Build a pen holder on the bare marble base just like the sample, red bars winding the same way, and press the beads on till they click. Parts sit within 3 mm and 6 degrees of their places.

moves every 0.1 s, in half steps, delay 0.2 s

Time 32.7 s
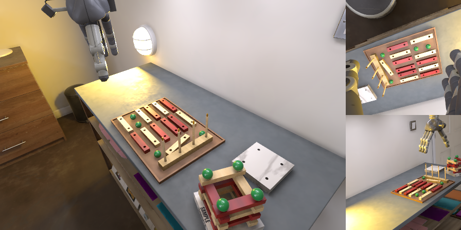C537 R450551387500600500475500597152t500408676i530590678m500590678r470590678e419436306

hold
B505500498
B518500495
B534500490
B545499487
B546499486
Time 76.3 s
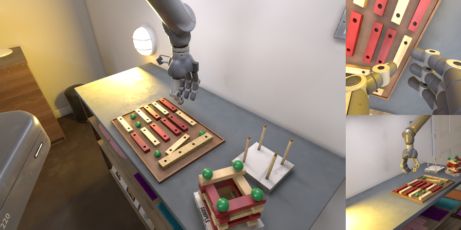C537 R504606423502600503560497580022t500477676i530521678m500521678r470521678e460478356

R448530574498532501500
R462528554501524502500
R478518529501514502500
R494508508500506500500
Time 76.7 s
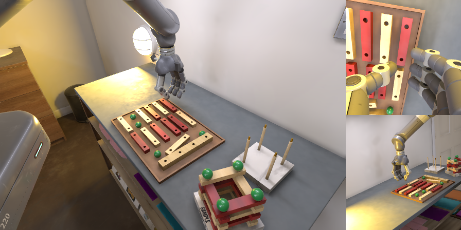C537 R492612440501600500578500562022t500477676i530521678m500521678r470521678e453491367

hold
hold
hold
R500500500
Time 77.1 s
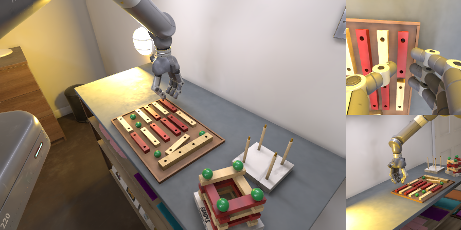C537 R490614442500600499581500559022t500477676i530521678m500521678r470521678e452493368

R500510500
R500528500
R500542500
R500546500
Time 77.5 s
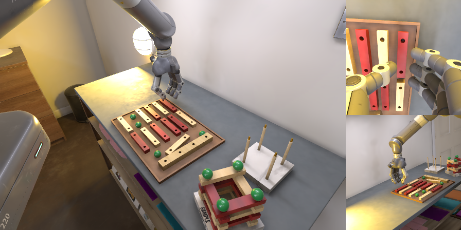C537 R490616442500600500581500559022t500477676i530521678m500521678r470521678e452495368

R499536498502500499500
R497518497
R497510497
R497510499
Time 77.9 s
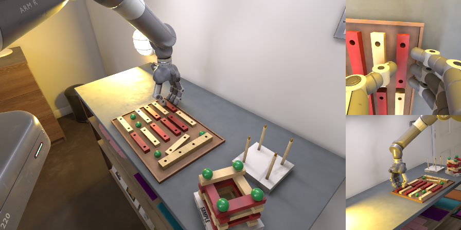C537 R490625442500600500581500559022t500477676i530521678m500521678r470521678e453499370

R499512498
hold
R500500500i500501500
hold
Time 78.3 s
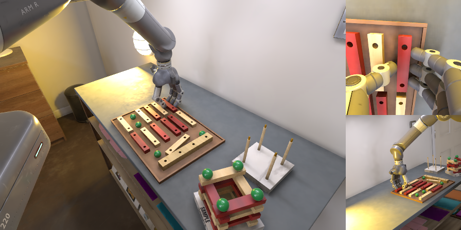C537 R490627442500600500581500559021t500476676i530521678m500521678r470521678e453500370

hold
Rt500501500i500499500m500498500r500499500
Rt500505500i500496500m500495500r500496500
hold
Rt500499500i500496500m500500499r500500501
Rt500503499i500499500m500497499r500499500
Rt500508497i500498499m500495498r500497499
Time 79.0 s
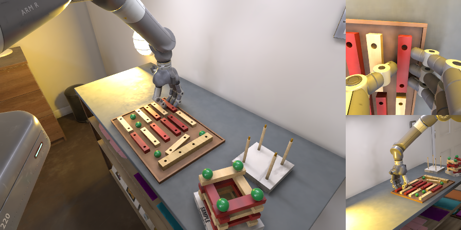C537 R490627442500600500581500559019t500477676i530520678m500519679r470519678e453500370

Rt500513495i500496498m500493498r500494498
R500488500
R500470500i500495498m500493498r500494498
R509454488501500502500
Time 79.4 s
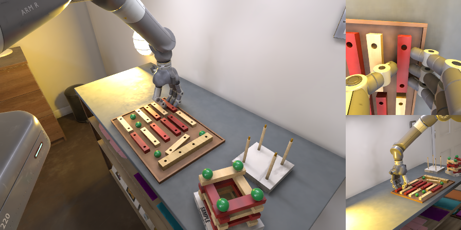C537 R490626442500600500581500559017t500478676i530519678m500519678r470519678e453499370

R519450474499500503500
R537450455497500503500
R553452435497500503500
R562454423498500505500
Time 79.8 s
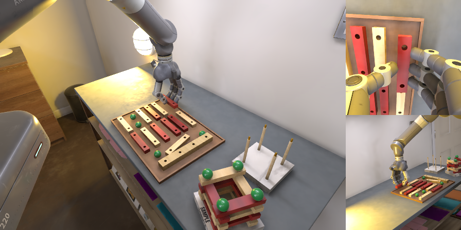C537 R492617438499600500581501559017t500479675i530519678m500519678r470519678e455490365

R565458420496498506500
R566464417e532464463
R566466417495500504500
R566466417496500506500
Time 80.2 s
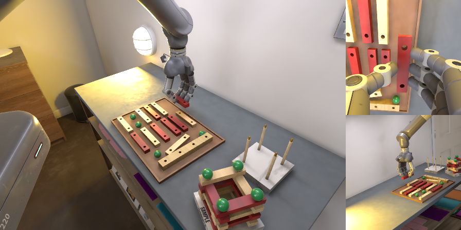C537 R506607421496600498580504560017t500479675i530519678m500519678r470519678e463479356

R568470417496500506500
R568472417495500504500
R566474417495500504500
R568474417495500504500
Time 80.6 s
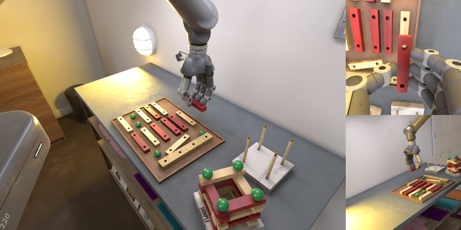C537 R521600403493600496580508559017t500479675i530519678m500519678r470519678e470474347

R569476414495500504500
R567478415497500503500
R567480415498500505500
R568482417498498505500
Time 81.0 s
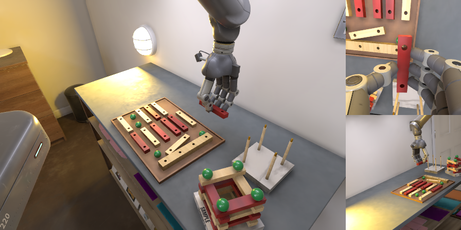C537 R536595384490599493580512559017t500479675i530519678m500519678r470519678e478471338

R570486416495498504500r500493498
R569492414495500504500
R566498417497500503500
R553508433497500503500
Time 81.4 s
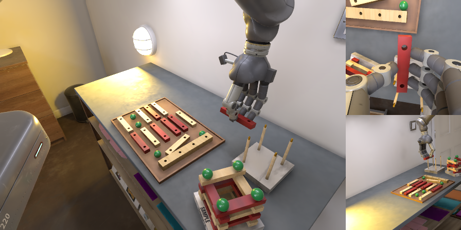C537 R551591365487599491579516560017t500479675i530519678m500519678r470519678e486474329

R535518456
R516518479
R506506494
hold
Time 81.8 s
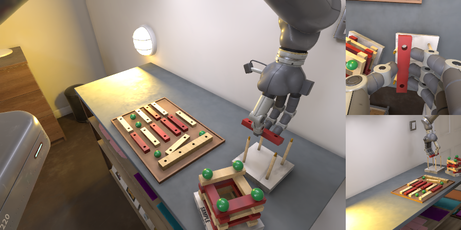C537 R561594353485598489578519559017t500479675i530519678m500519678r470519678e492478325

hold
hold
R497500486
R493500473499498498500
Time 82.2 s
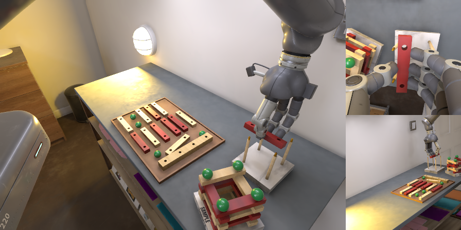C537 R561594352485598489578518559017t500479675i530519678m500519678r470519678e492478325

R490500472
R490500478
R493504486
R495506493
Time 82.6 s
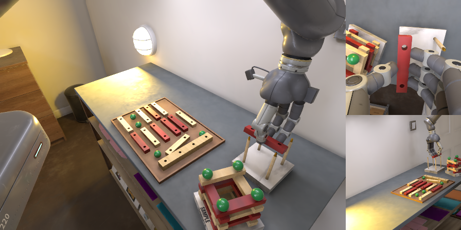C537 R560594347486598489578518560017t500479675i530519678m500519678r470519678e491475323

R499506496
R500508500
R503512501
R503514503
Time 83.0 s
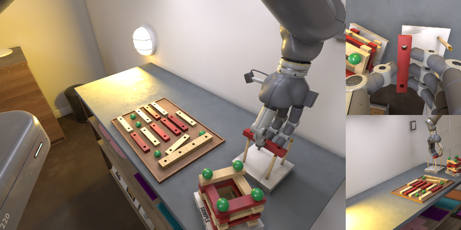C537 R559596346486598488578518560017t500479675i530519678m500519678r470519678e491475323

R503512503t500510497r500493497
R503510501502500499500
R496508495509500488500
R488508491516500479500
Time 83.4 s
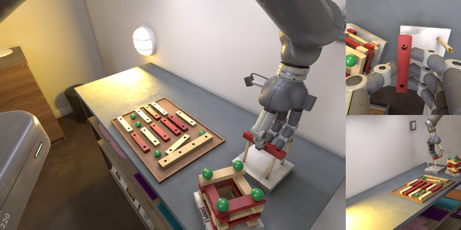C537 R560598347486598489578518560017t500478676i530519678m500519678r470518678e492477323

R487502494512500485500
R495498498504500494500
hold
hold
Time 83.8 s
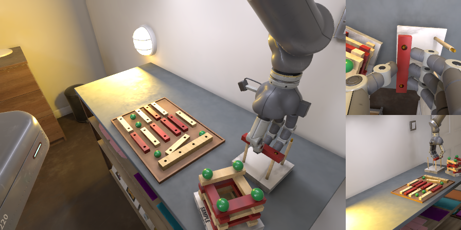C537 R558599346496600496579505561017t500478676i530519678m500519678r470518678e489469320

hold
hold
R497508499506500494500
R496516495510500486500
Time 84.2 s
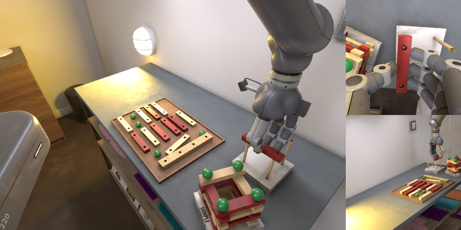C537 R558599345496600496579505561017t500478676i530519678m500519678r470518678e489469320

R496524495507500489500e497494497
R497534499503500497500e506512506
R501550502
R500558500501500502500
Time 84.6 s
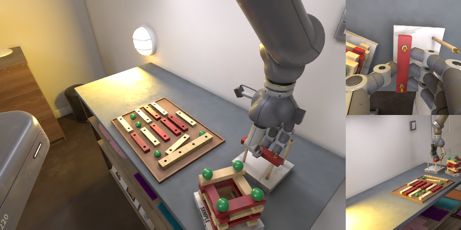C537 R558605345503600501579497561017t500478676i530519678m500519678r470518678e488468319

R499560498
R500558500
R501546502500500500500
R500532500
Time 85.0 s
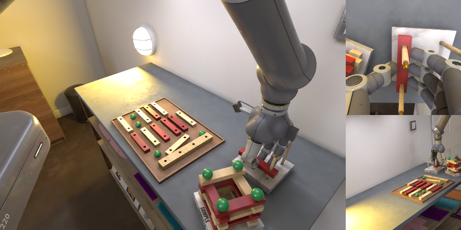C537 R558618345501600501579498561017t500478676i530519678m500519678r470518678e494477321

R499514498500500500500
hold
R500500500
hold
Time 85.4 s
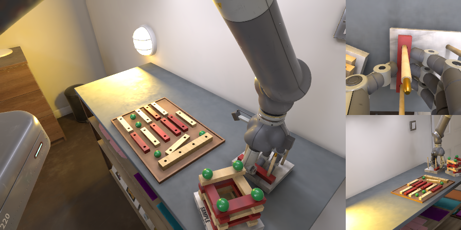C537 R558622345501600501579498561017t500478676i530519678m500519678r470518678e495480321

hold
Rm500494499
Rt500505498i500498499m500497499r500497499
Rt500499500i500501500m500501500r500501500
Rt500498500i500502500m500502500r500502500
Rt500497500i500503500m500503500r500503500
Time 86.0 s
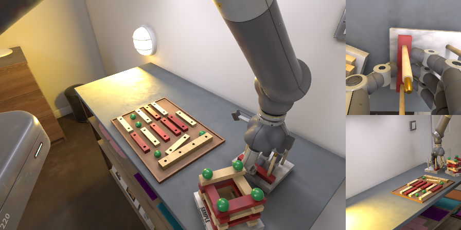C537 R558622345501600501579498561020t500477676i530520678m500520678r470519678e495480321

Rt500498500i500502500r500502500
Ri500501500
R500488500m500502500r500501500
R500470500r500501500
R500442500r500501500
R498416501i500501500
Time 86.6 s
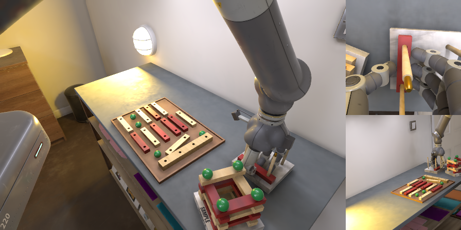C537 R558620345501600501579498561025t500475676i530522678m500523678r470522678e494477321

R498404501
R498410501
R489432512
R476452530
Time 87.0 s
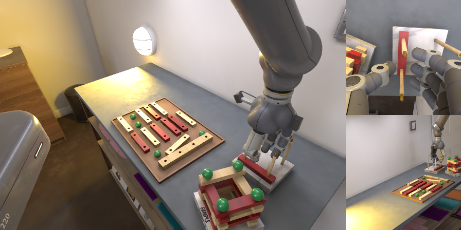C537 R558602345502600502579498561026t500475676i530523678m500523678r470523678e487466318

R459472551
R442486569
R432498579498502501500
R429506582
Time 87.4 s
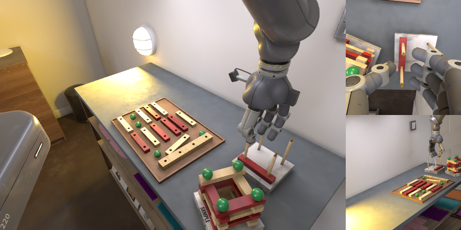C537 R551593354501600501579498561026t500475676i530523678m500523678r470523678e479461321

R427512583
R429514582501500502500
R429518582
R431520582
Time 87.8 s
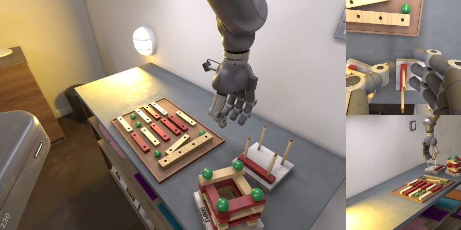C537 R535594372501600501580499560026t500475676i530523678m500523678r470523678e472460331

R429522582500502500500
R429522582e464518553
R431522582
R431524582
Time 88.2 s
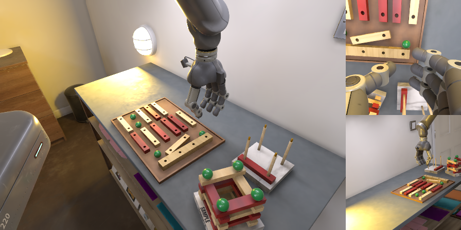C537 R520599390501600500581499559026t500475676i530523678m500523678r470523678e465464341

R431526582
R429526582501500502500
R431526582
R431528582500502500500
